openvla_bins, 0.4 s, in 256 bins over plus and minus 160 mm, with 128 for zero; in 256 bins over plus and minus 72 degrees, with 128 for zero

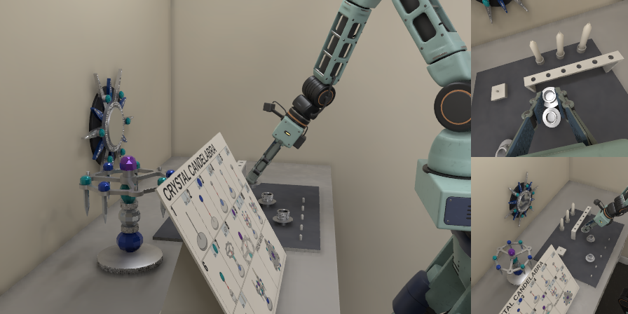R 52 45 1439, -58 77 27, 16 -22 96, 28. Base. Camera 1268, 2 -97 -23

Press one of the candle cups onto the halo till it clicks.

128 118 126 128 128 128 34 128 128 128
